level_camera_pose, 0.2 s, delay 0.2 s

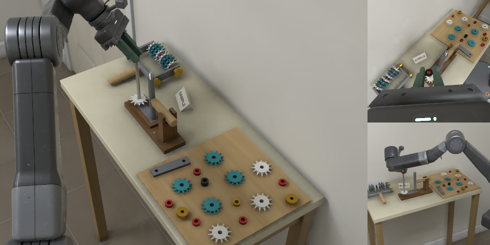R -132 900 1194, 62 78 -14, -21 0 -98, 19. Camera 1102, 0 70 72, 100 0 0
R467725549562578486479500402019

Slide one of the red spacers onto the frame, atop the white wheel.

R467734549562578486479500402000
